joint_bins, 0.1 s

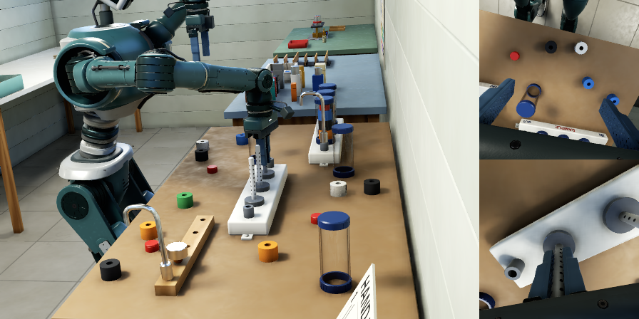R joints 98 40 -108 96 -86 76 70, 486 -186 82, 2 1 -100, -26 -97 -1, 11. L joints 134 39 -92 126 -47 91 -94, 267 109 317, 0 0 -100, 0 100 0, 110. Torso joints 416. Base. Camera 753 -1750 588, -20 93 -30, 98 18 -8

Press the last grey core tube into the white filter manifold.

126 127 127 126 127 126 127 0 128 127 128 127 128 128 127 255 128 128 128 128
